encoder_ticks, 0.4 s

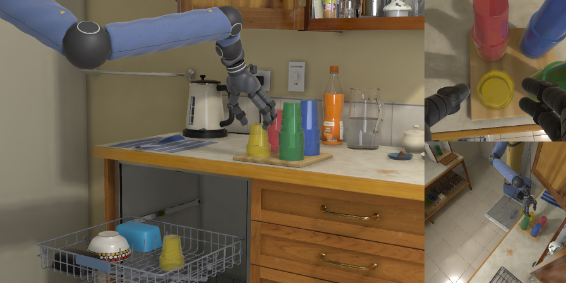R joints 21 60 -2 78 -72 -27 160, 800 -786 471, 49 0 -87, 3 -100 1, 71, tips 0 -48 176, 15 46 178, -15 46 178. Torso joints 916. Base. Camera -792 -2106 694, 72 68 -14, 69 -73 1
2287,2727,2021,2932,1234,1743,3863,71,0,-48,176,15,46,178,-15,46,178,916,0,0,2048

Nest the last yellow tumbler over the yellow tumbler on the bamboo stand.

2145,2762,2110,3060,1248,1786,3908,72,0,-48,176,15,47,178,-15,47,178,915,0,0,2048
